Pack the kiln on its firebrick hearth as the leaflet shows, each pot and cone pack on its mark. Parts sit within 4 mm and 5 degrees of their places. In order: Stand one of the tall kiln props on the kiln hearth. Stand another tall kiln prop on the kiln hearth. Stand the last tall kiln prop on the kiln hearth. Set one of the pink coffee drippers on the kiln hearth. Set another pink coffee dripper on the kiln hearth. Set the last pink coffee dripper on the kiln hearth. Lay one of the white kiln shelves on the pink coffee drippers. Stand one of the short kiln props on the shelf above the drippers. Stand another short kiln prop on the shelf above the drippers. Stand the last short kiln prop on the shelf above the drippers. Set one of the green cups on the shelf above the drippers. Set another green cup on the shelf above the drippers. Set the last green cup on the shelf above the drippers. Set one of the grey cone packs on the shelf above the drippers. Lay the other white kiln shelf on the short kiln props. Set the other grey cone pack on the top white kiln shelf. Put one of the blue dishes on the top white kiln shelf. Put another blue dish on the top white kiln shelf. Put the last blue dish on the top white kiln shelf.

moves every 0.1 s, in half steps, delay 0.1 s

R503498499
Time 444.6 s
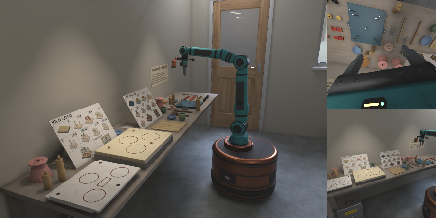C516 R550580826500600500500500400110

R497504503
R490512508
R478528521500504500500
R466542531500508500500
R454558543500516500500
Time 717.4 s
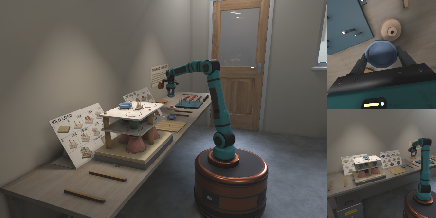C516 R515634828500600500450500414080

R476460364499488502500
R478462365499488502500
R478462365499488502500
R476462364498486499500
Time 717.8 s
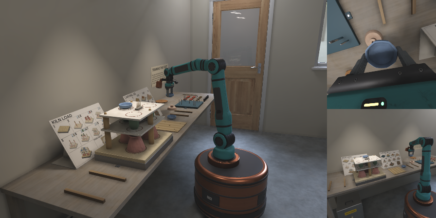C516 R511628806500600501456500410080

R476462364498486499500
R476462364498486499500
R476462364499488502500
R476462364499488502500
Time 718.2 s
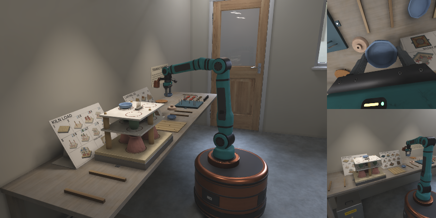C516 R507622783501600500463501407080

R476462364499488502500
R476462364498488499500
R474462363498488499500
R474462363498486499500
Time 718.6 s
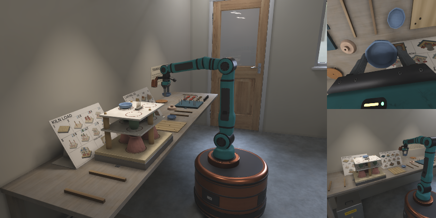C516 R502617761500600501470501405080

R474462363499486502500
R476462364499486502500
R476462364499488502500
R476462364497488501500
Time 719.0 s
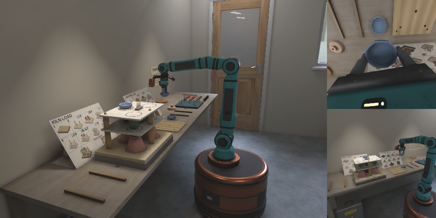C516 R498611738500600501478501402080

R474462363497488501500
R474464363498486499500
R474462363498486499500
R476462364500486500500
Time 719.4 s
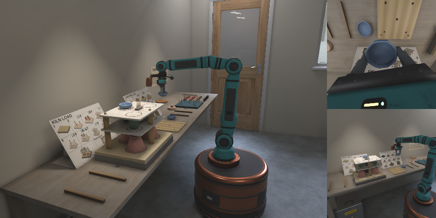C516 R494605715500600501485501401079

R476462364497488501500
R476464364499488502500
R474464363497488501500
R474464363498488499500
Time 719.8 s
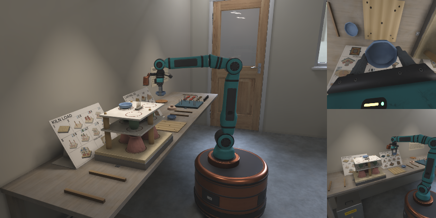C516 R490599692500600501493501400079

R474464363498488499500
R474466363498488499500
R474466363499488502500
R474466363497488501500
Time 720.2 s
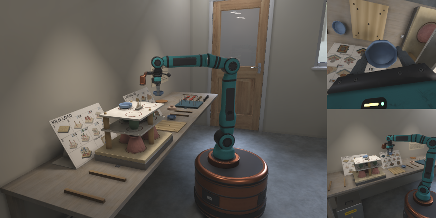C516 R486594670500600501500501400079

R472468362497490501500
R474468363498490499500
R474470363500492500500
R475470361500494500500
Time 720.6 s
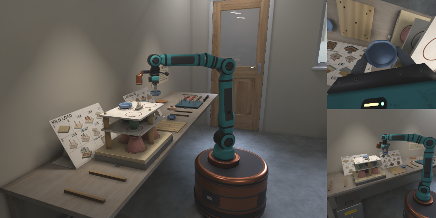C516 R482589647500600500506500400079

R473470360497494501500
R474474363
R474478368498496499500
R477488377
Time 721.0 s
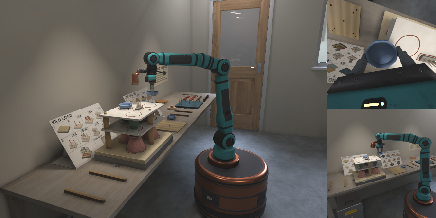C516 R477584624500600500509500400079

R479498392500498500500
R487516417
R491530443
R496536470
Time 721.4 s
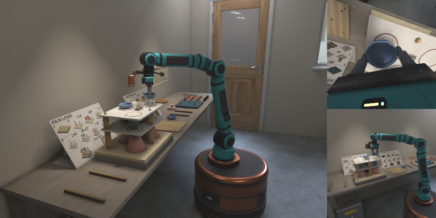C516 R474585606500600501511501401079

R499532488
R501518498
hold
hold
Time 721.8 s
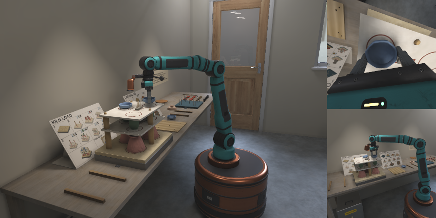C516 R473591603500600500511500401079

hold
hold
hold
R503498503
R504498506
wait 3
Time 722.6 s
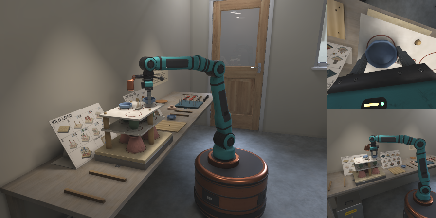C516 R473591604500600500511500401079

hold
R501502503
R498510504
R498514504
R498516504
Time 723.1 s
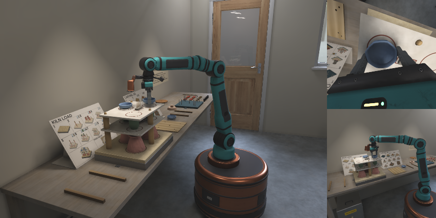C516 R473592604500600500511500401079

R499512502
R501510503
R501508503
R503506503
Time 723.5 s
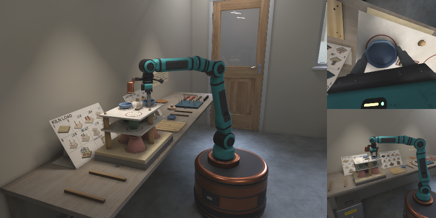C516 R473595604500600500511500401079

hold
R502500501500500500518
hold
hold
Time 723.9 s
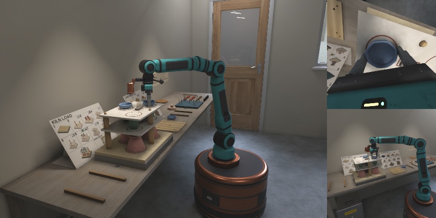C516 R473596604500600500510500401094

hold
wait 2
R503482503
R503466503
R504444506
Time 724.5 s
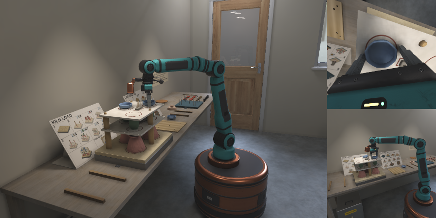C516 R473595604500600501511500401097

R507432510
R510432526
R517444549500498500500
R525468580
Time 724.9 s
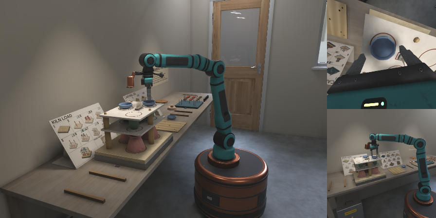C516 R473585606500600500511500401097

R534490603500496500509
R540510619500494500500
R541522626500492500500
R542534629500490500500
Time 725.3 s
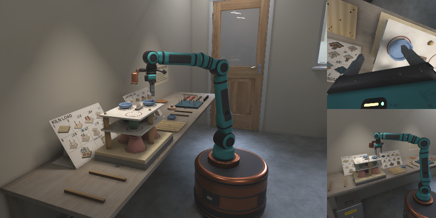C516 R479583623500600500513500401106

R541542628500488500500
R539548627500488500500
R540552626500486500500
R538556625502486501500
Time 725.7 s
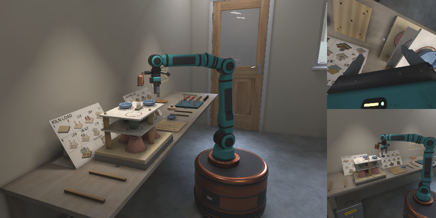C516 R485591644500600500520500402106

R539558623502486501500
R537560622502486501500
R538560620500488500500
R538562620500486500500
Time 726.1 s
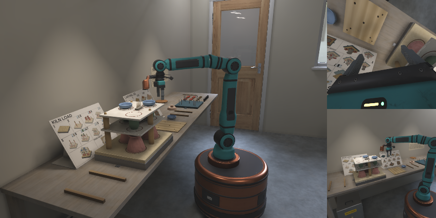C516 R491601665500600500528500404106

R536562619502486501500
R537562622502486501500
R535560621502486501500
R537560622502486501500
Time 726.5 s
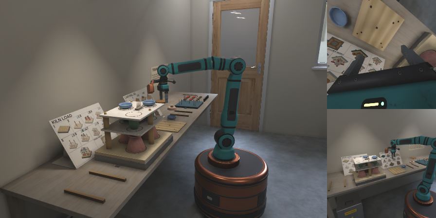C516 R497612685500600499535499406106

R538562620502486501500
R536564619502488501500
R535566617502488501500
R535566617502488501500
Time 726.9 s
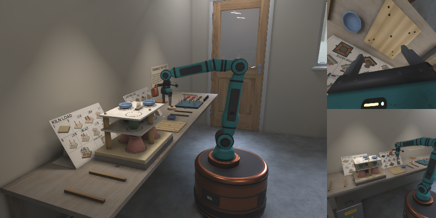C516 R503623705500600499543500410106

R535568617503488499500
R536570615503490499500
R532572609503492499500
R527574596
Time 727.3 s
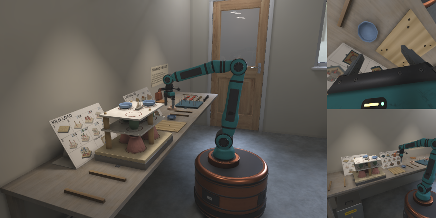C516 R508635725500600500548500413106

R524574579500496500500
R516570556
R511564534
R504552515
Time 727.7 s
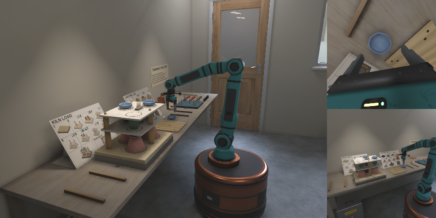C516 R512647737500600499550499414106

R502540505
R502522501
R501508498502500501500
hold
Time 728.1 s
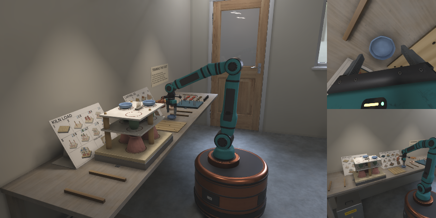C516 R512654739500600499551500414106

hold
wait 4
R502498496
hold
hold
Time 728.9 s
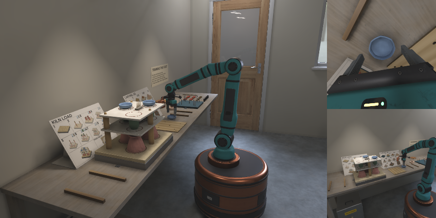C516 R512654738500600500551500414106

hold
hold
R503510499
R504522500
R504538500
